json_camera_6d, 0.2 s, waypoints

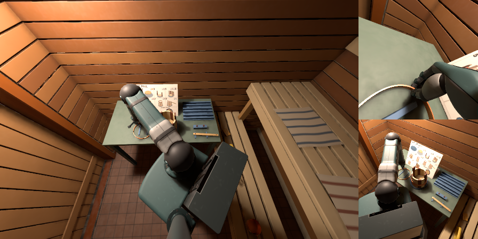R -384 42 1091, 4 60 80, -64 -60 49, 0, tips 15 39 125, 24 52 125, 7 54 126. Base. Head -55 56. Camera 1746, 0 -56 -83
{"arm": {"position": [-0.384, 0.042, 1.091], "rotation": [-0.768, 0.531, -0.359, -0.639, -0.596, 0.486], "gripper": 0.000, "thumb": [0.015, 0.039, 0.125], "index": [0.024, 0.052, 0.125], "middle": [0.007, 0.054, 0.126]}, "base": [0.000, 0.000, 0.000], "head": [-0.965, 0.981]}

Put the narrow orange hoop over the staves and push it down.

{"arm": {"position": [-0.384, 0.042, 1.091], "rotation": [-0.769, 0.531, -0.357, -0.638, -0.597, 0.486], "gripper": 0.000, "thumb": [0.018, 0.065, 0.113], "index": [0.021, 0.042, 0.120], "middle": [0.006, 0.041, 0.119]}, "base": [0.000, 0.000, 0.000], "head": [-0.964, 0.981]}
